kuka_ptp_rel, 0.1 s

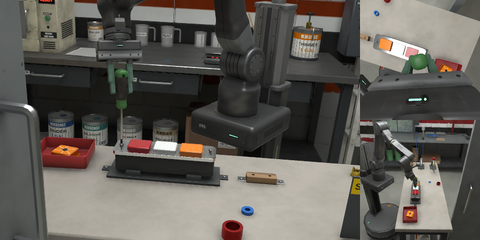R joints 7 30 78 24 62 -73, 592 -46 232, 23 34 -91, 83 -56 1, 33. Torso joints 527. Base. Camera 1318 695 546, -75 -56 -36, -62 79 5

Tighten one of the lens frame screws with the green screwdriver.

PTP_REL {A1 -1.73, A2 -1.37, A3 2.78, A4 -3.64, A5 -5.11, A6 13.14}
GRIP(23.0)
